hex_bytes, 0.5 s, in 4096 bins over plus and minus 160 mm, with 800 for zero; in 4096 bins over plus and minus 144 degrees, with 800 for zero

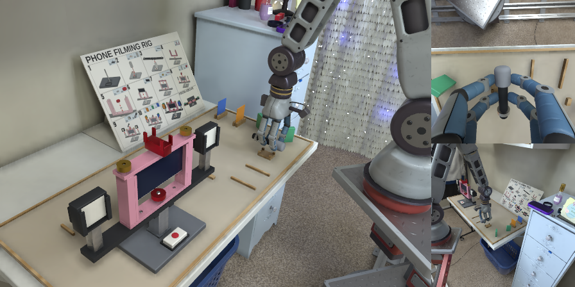R 207 533 899, 1 100 0, -58 0 -81, 21, tips 19 -19 147, 18 18 147, -18 14 146, -18 -14 146. Base. Camera 1429, 4 52 85, 100 -7 0

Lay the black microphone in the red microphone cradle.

7B6CAB412800800800F1E800800800800800800800800800800800800800800800
